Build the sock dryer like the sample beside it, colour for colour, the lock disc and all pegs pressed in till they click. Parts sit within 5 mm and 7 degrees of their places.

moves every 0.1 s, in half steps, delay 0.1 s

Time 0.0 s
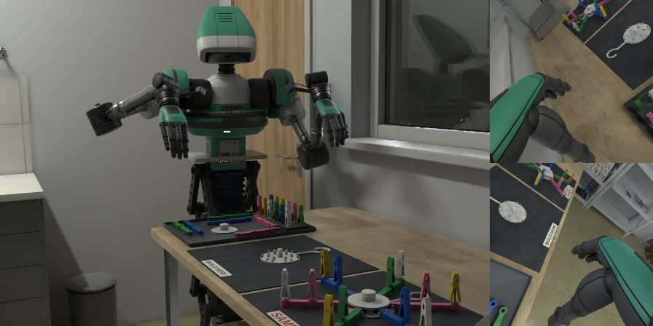C508 R458548657500600501531501405096t515488623i521606624m504606625r487607622l472604602e387527730 L568547705500600501469499595096t515512623i521394624m504394625r487393622l472396602e566565777

hold
B499498501
B496493504
B491487507
B487480510
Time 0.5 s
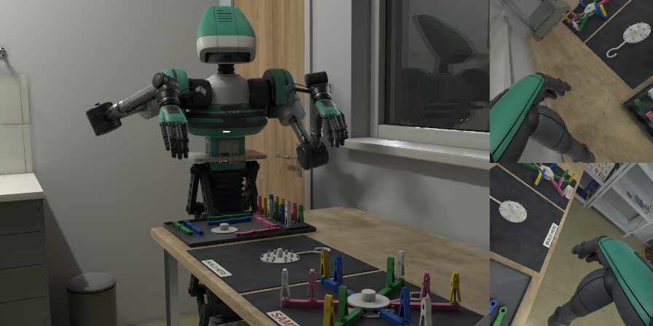C508 R458548657500600501532501405096t515488623i521606624m504606625r487607622l472604602e384527729 L567547706499600501468499595096t515512623i521394624m504394625r487393622l472396602e563565779

B484474514
B481468517
R496500500 B478465518
B477462519
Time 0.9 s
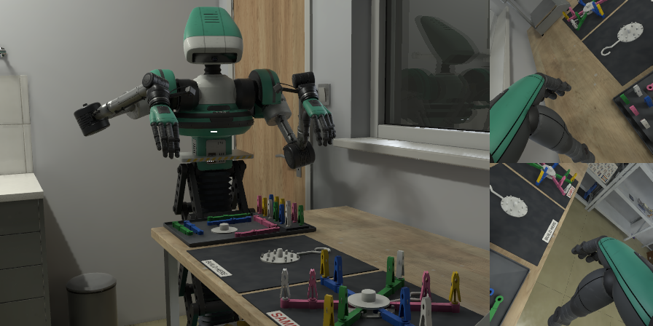C508 R449548660500600501537501407096t515488623i521606624m504606625r487607622l472604602e373527728 L555547714500600501464499593096t515512623i521394624m504394625r487393622l472396602e549565786

B476461521
B476461521
B476462520
B478463519
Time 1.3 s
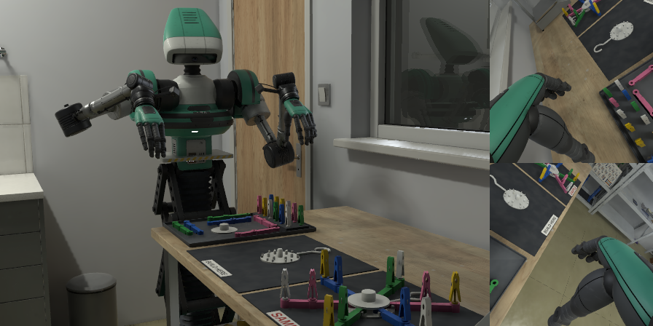C508 R438548663500600501542501409096t515488623i521606624m504606625r487607622l472604602e358527726 L541547723500600501458499591096t515512623i521394624m504394625r487393622l472396602e530565794

B480467518
L502500499 B482472515
B485477512
B490483509
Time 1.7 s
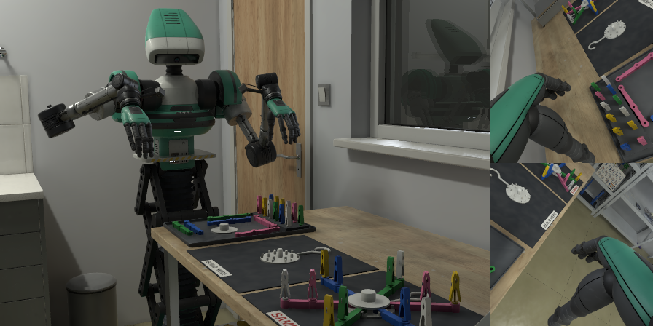C508 R429548664500600501547500411096t515488623i521606624m504606625r487607622l472604602e347527724 L530546729500600501454499589096t515512623i521394624m504394625r487393622l472396602e516565800

B494489506
hold
B500497501
B501493501
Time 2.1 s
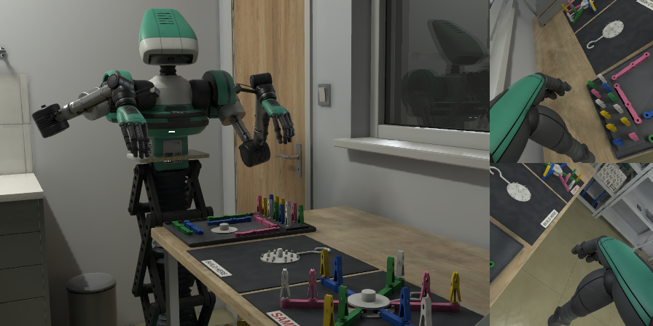C508 R428548664500600501547500412096t515488623i521606624m504606625r487607622l472604602e345527723 L527546730500600501453499588096t515512623i521394624m504394625r487393622l472396602e513565801

B500486503
B500480504
B501474505
B501469506
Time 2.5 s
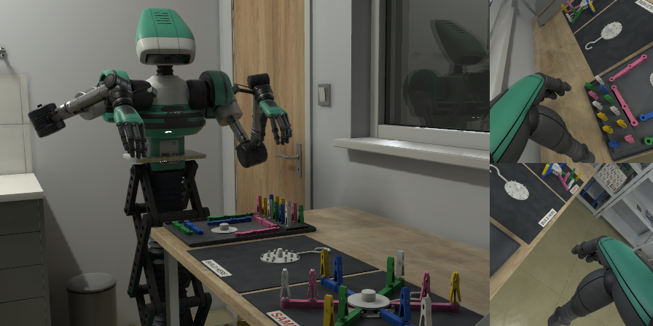C508 R423548660500600500549500413096t515488623i521606624m504606625r487607622l472604602e339527717 L522546728500600501452499588096t515512623i521394624m504394625r487393622l472396602e506565798

B501465508
B502462509
B503458509
B502453510
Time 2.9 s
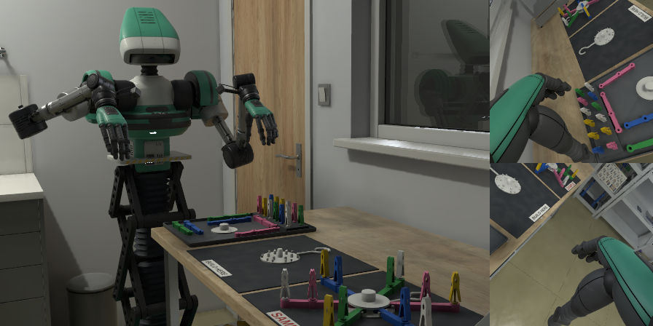C508 R414548653500600500550501414096t515488623i521606624m504606625r487607622l472604602e330527710 L512547722500600501450499587096t515512623i521394624m504394625r487393622l472396602e496565793

B502450511
B502447511
B503444511
B503442512
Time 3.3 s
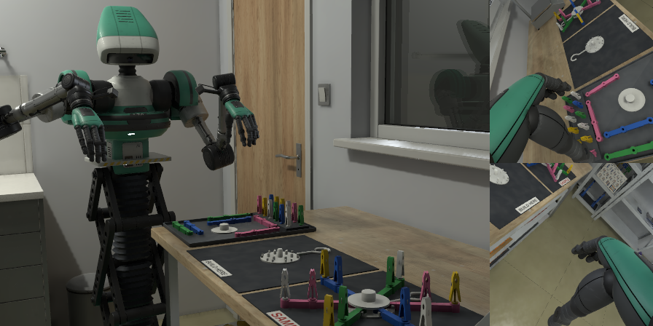C508 R398548639500600500554501416096t515488623i521606624m504606625r487607622l472604602e311527692 L493546712500600501447499585096t515512623i521394624m504394625r487393622l472396602e473565781

B503442513
B503441513
B503440513
B503440513
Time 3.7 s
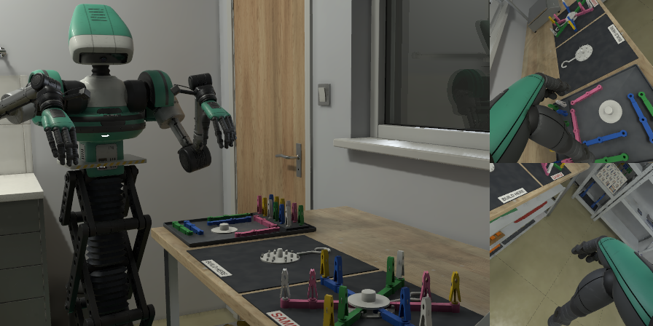C508 R383548624500600501557501418096t515488623i521606624m504606625r487607622l472604602e293527674 L474547701500600501444499583096t515512623i521394624m504394625r487393622l472396602e452565770

B503441512
B503442512
B502444512
B502446512
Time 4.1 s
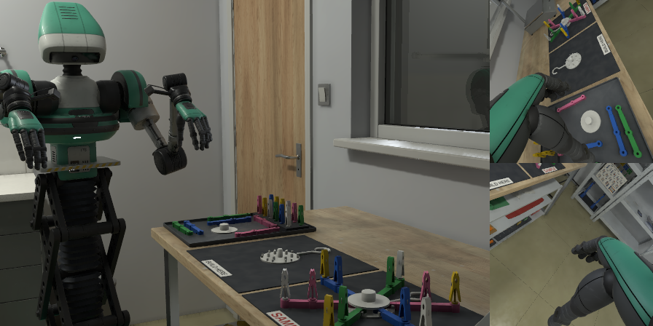C508 R368548609500600501560501420096t515488623i521606624m504606625r487607622l472604602e277527655 L457547690500600501441499580096t515512623i521394624m504394625r487393622l472396602e432565758

B503449511
B503452510
B502455509
B501459509
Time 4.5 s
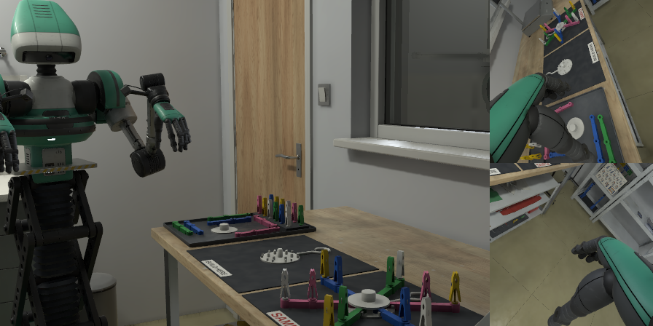C508 R356548596500600501562501422096t515488623i521606624m504606625r487607622l472604602e264527640 L442547679500600501438499579096t515512623i521394624m504394625r487393622l472396602e415565747

B501464508
B502469507
B502473505
B501478504
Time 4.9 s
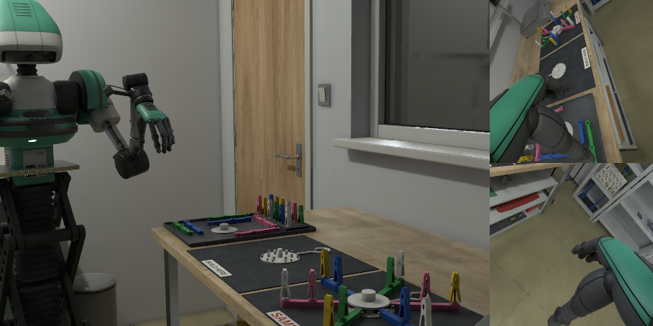C508 R348548588500600501564500423096t515488623i521606624m504606625r487607622l472604602e255527629 L433546673500600501436499577096t515512623i521394624m504394625r487393622l472396602e404565739

B500484503
B500490503
B500495501
B502497503
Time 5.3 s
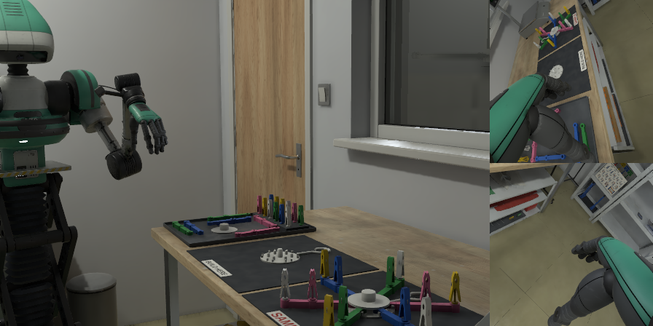C508 R345548585500600501565501424096t515488623i521606624m504606625r487607622l472604602e252527625 L429546670500600501436499577096t515512623i521394624m504394625r487393622l472396602e400565736

B506494508
B512488516
B517482524
B522476531
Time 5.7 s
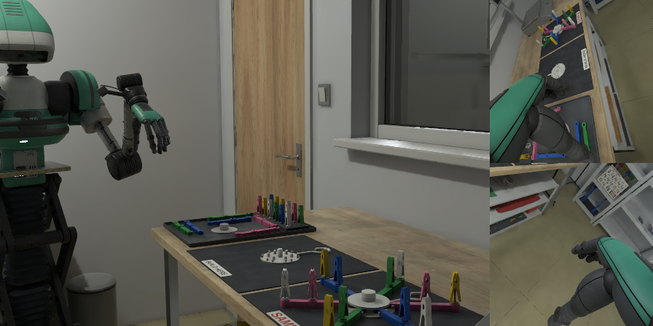C508 R351547582500600500567500426096t515488623i521606624m504606625r487607622l472604602e254527620 L431546671499600500433500574096t515512623i521394624m504394625r487393622l472396602e400565735

B527472537
B532468543
B535465549
B538463553
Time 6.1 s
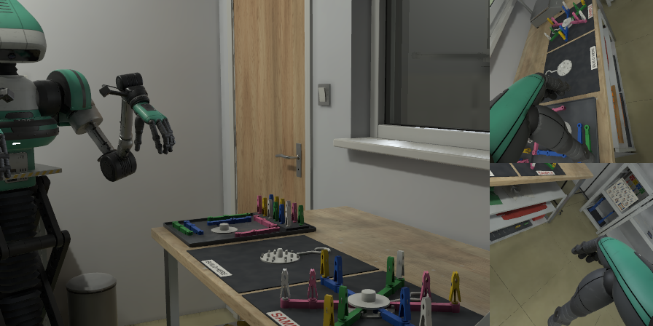C508 R369548567500600500577500436096t515488623i521606624m504606625r487607622l472604602e270527590 L437546665500600500424499564096t515512623i521394624m504394625r487393622l472396602e397565725

B540461555
B542458557
B543457559
B544458559
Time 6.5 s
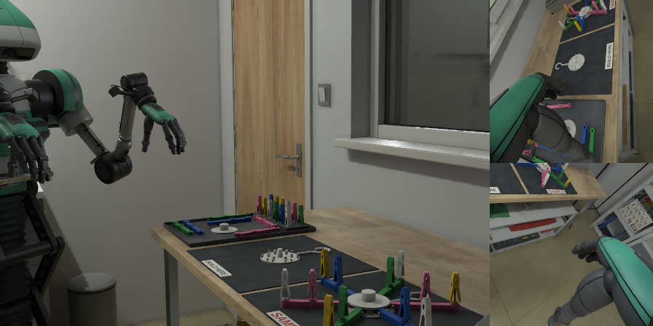C508 R395548553500600500587500450096t515488623i521606624m504606625r487607622l472604602e294527559 L445546661500600500414499550096t515512623i521394624m504394625r487393622l472396602e395565714

B543459558
B541460556
B538462553
B535465548
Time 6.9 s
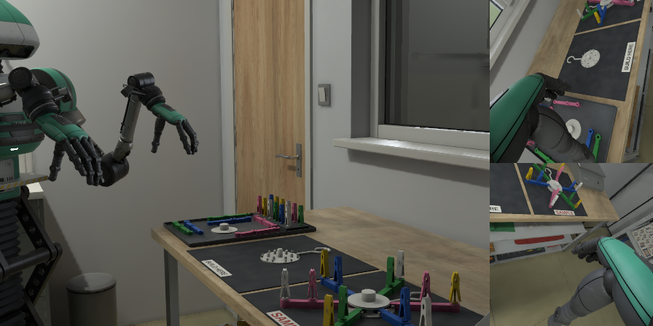C508 R420548544499600501593501464096t515488623i521606624m504606625r487607622l472604602e315527538 L453547659499600500407499537096t515512623i521394624m504394625r487393622l472396602e395565705

B531468544
B527472538
B523477532
B518482524
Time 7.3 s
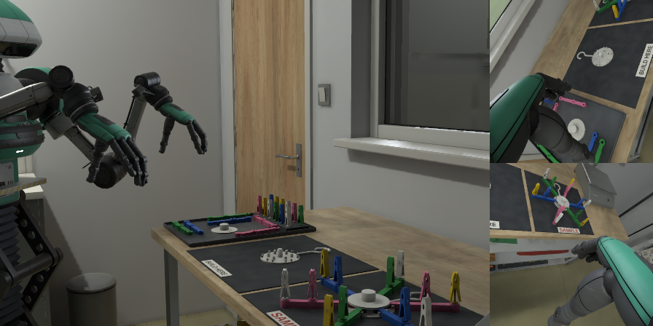C508 R444549539499600501597501477096t515488623i521606624m504606625r487607622l472604602e344527517 L460547658499600500403499524096t515512623i521394624m504394625r487393622l472396602e397565694

B512487517
B506493510
hold
hold
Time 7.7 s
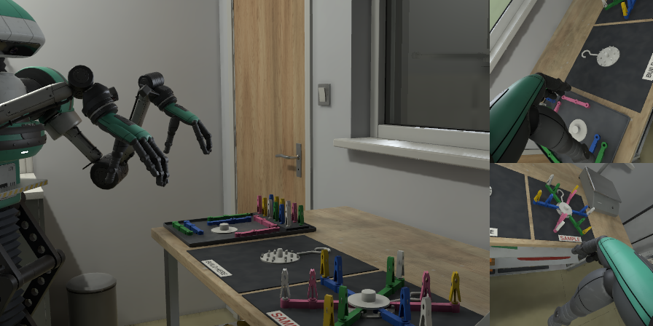C508 R450549539499600501598501480096t515488623i521606624m504606625r487607622l472604602e351527513 L462547658499600500402499520096t515512623i521394624m504394625r487393622l472396602e398565692

hold
hold
hold
hold
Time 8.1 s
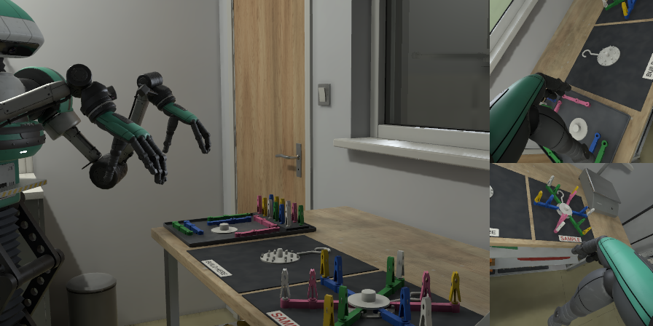C508 R449548540499600500598501480096t515488623i521606624m504606625r487607622l472604602e351527513 L462547659499600500402499520096t515512623i521394624m504394625r487393622l472396602e398565692

hold
hold
hold
R500508500e499504498 L500508500e501508502
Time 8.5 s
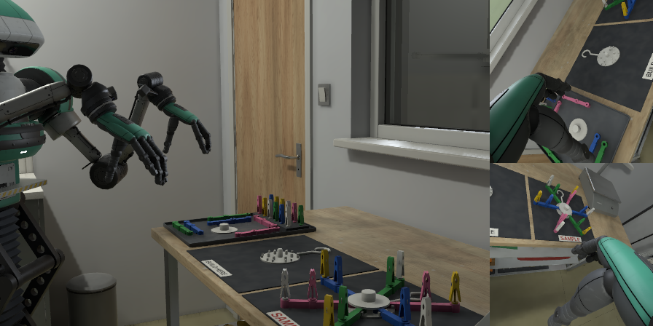C508 R449548540499600500598501480096t515488623i521606624m504606625r487607622l472604602e351527513 L462547659499600500402499520096t515512623i521394624m504394625r487393622l472396602e398565692

R502526499e500514496 L502524499e503524505
R502542499e499528494 L502542499e504538513
R500550500e499536494 L500552500e505544524
R500552500e499540494 L501552502e507544528
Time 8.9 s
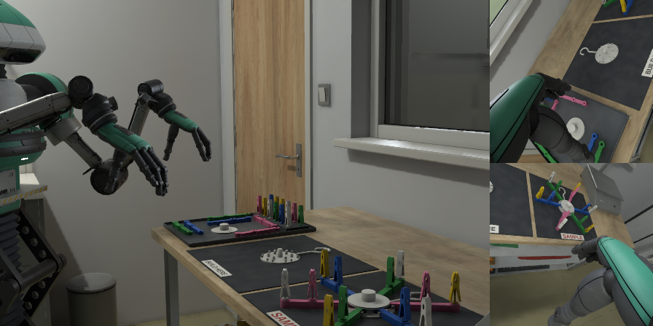C508 R449557540499600500598501480096t515488623i521606624m504606625r487607622l472604602e350532512 L462555658499600500402499520096t515512623i521394624m504394625r487393622l472396602e398572696

R500544500500500500500e502540495 L501546502e510540522
R500540500e503540496 L500540500e512538521
R500538500e502538495 L498536501e512536521
R498528501e504536494 L497528499e519532515
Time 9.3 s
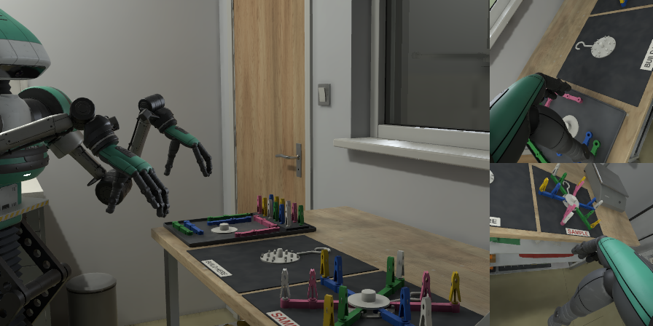C508 R449566540499600500598501480096t515488623i521606624m504606625r487607622l472604602e350539511 L462564659499600500402499520096t515512623i521394624m504394625r487393622l472396602e399579699

R498510501e503524496 L497514499e519520506
L498500501e510506502
hold
hold
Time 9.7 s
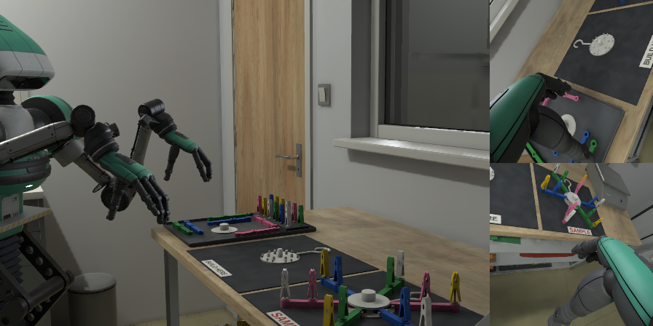C508 R449568540499600500598501480096t515488623i521606624m504606625r487607622l472604602e351544510 L462566659499600500402499520096t515512623i521394624m504394625r487393622l472396602e403584701

hold
hold
hold
Li501500500r500513502l500503502
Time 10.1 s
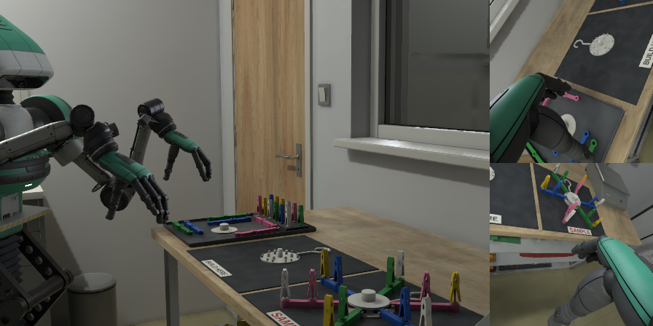C508 R449568540499600500598501480096t515488623i521606624m504606625r487607622l472604602e351544510 L461566659499600500402499520096t515512623i521394624m504394625r487393622l472396602e402584701

Li502500500m501500500r501546492l502524507
L500500500i502500500m502500500r502560468l506556494
Lr502547450l507560465
Lr502519457l504536454
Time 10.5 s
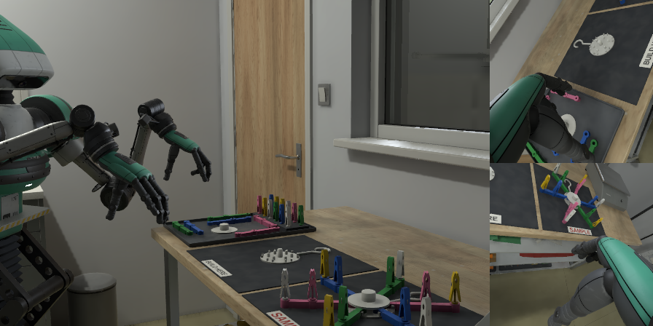C508 R449568540499600500598501480096t515488623i521606624m504606625r487607622l472604602e351544510 L462566659499600500402499520096t515512623i523395624m505394625r488451601l476441604e402584702

Lr501504477l501507468
Lr500500492l500499487
Lt500499500i500503501m500501500r500500497l501499495
L497506508500494500500t500494501i500510501m500507500
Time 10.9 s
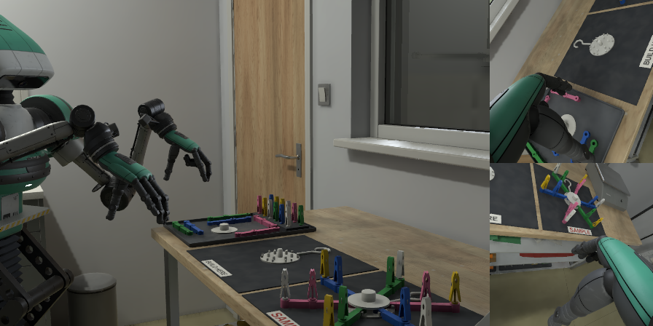C508 R449568540499600500598501480096t515488623i521606624m504606625r487607622l472604602e351544510 L462566659499600500402499520096t515512623i523395625m506394625r490460567l479461561e402584701

L494514521500484500500t500489501i500514501m500512500e487506520
L489528541500468500500t500485501i501512500m500512500e476508543
L484540559500454500500t500487500i501511500m500512500e464506564
L481548571500444500500t500488500i500511500m500512500e458496583
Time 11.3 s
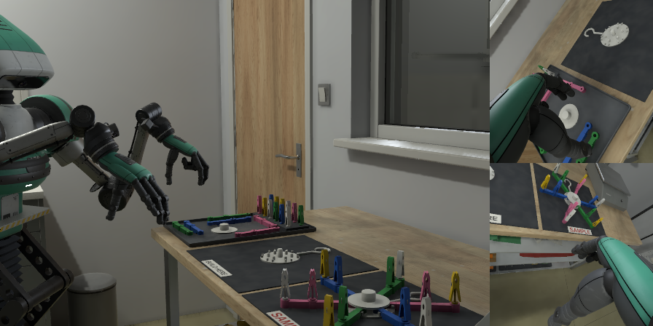C508 R449568540499600500598501480096t515488623i521606624m504606625r487607622l472604602e351544510 L459572667499600500400499498071t515496624i524412626m506409625r490460566l479461560e397585710

L479552577500438500500t500487500i500511500m500512500e458480596
L480548570500444500500t500487500i500511500m501512500e466470590
L486538554500458500500t500489500i500512500m501512500e478468569
L493522530500474500500t500491500i500506500m500511500e489476541
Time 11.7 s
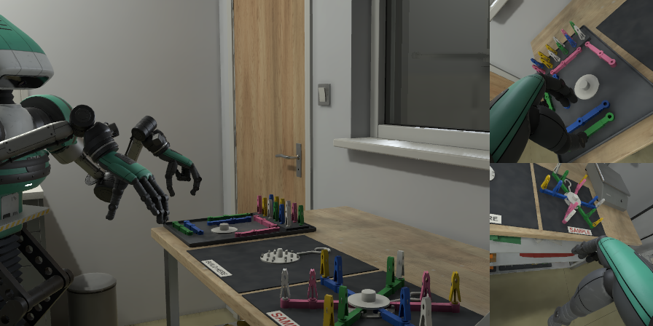C508 R449568540499600500598501480096t515488623i521606624m504606625r487607622l472604602e351544510 L456581680500600500408500462044t515483624i524425626m506422625r490460566l479461560e391582725

L495510513501488502500t500498500i500505500m500505500e497486517
L498502505501496502500t500497500m500504500e500494504
Lt500499500m500501500e501500502
Lt500494499i499504499m500504499r500500498l500500498
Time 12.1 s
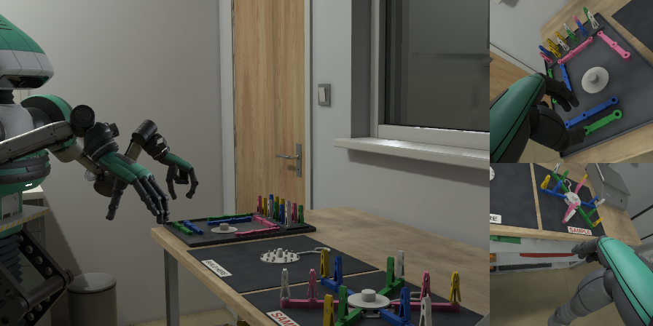C508 R449568540499600500598501480096t515488623i521606624m504606625r487607622l472604602e351544510 L455583683500600500411500454031t515477624i524431626m507431625r490460566l479461560e389578731

Lt500498500i500500499m500501500r500500499l500500499
Li500499500
Lr500500501l500500501
Lm500499500
hold
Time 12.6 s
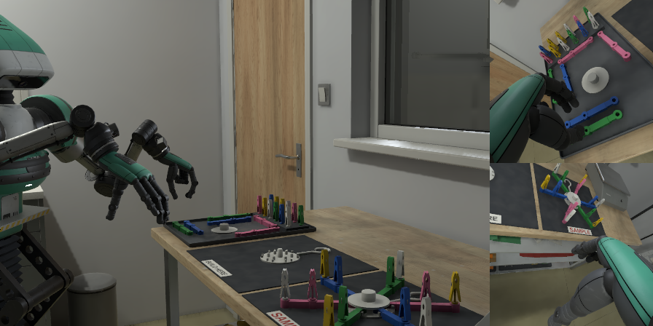C508 R449568540499600500598501480096t515488623i521606624m504606625r487607622l472604602e351544510 L455583683500600500411500454029t515475624i524431625m507432625r490460566l479461560e389578731

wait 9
L499510498501500497500t500499500i500501500
L498522496t500494499i500503499m500502499r500500499l500500499
L496538497502502495500t500498500i500502500m500502500r500499500
L496552497503502492500t500497500m500502500
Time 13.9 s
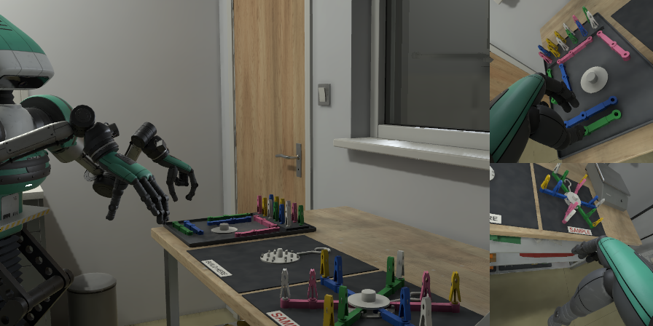C508 R449568540499600500598501480096t515488623i521606624m504606625r487607622l472604602e351544510 L455587683501600501411502454024t515472624i524433625m506433625r490460565l478461559e386579732

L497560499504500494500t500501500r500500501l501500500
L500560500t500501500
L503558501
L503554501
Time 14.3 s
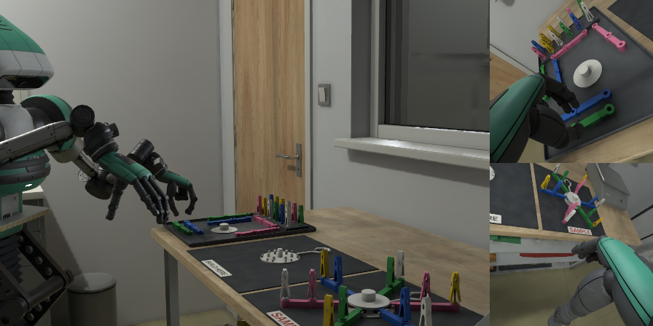C508 R449568540499600500598501480096t515488623i521606624m504606625r487607622l472604602e351544510 L455600683505600503411506455024t515472624i524433625m506434625r490460566l479461559e380581734

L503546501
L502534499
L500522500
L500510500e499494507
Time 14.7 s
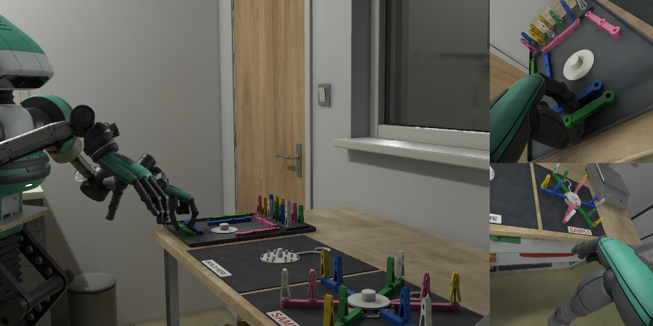C508 R449568540499600500598501480096t515488623i521606624m504606625r487607622l472604602e351544510 L455609683505600503411505455024t515472624i524433625m506434625r490460566l479461559e377582734

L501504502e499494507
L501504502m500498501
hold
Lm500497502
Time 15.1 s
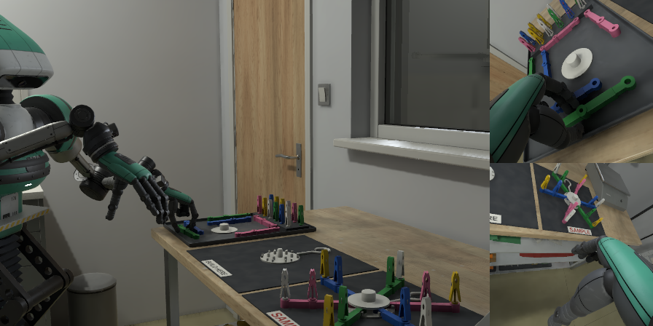C508 R449568540499600500598501480096t515488623i521606624m504606625r487607622l472604602e351544510 L455609683505600503411506455023t515472624i524433625m506436624r490460566l479461559e377582734

L500502500t500502500i500498500m500494502
L501496502m500493502
L501490502
L502476499m500497500
L501466497m500501499
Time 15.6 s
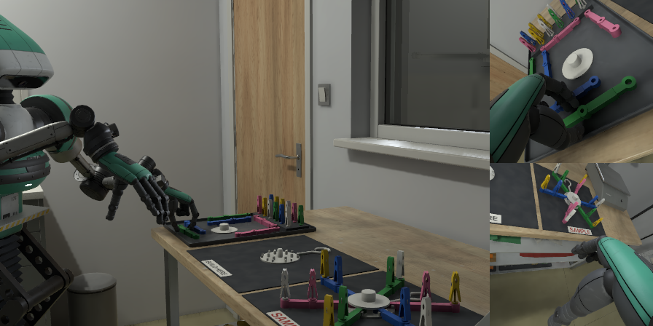C508 R449568540499600500598501480096t515488623i521606624m504606625r487607622l472604602e351544510 L456608683505600503411506455029t515474624i524432625m506429626r490460566l479461559e378581734

L505464488498500501500m500502499
L514468478497498504500
L520480468498498505500m500501500
L523490464496498506500m500501500
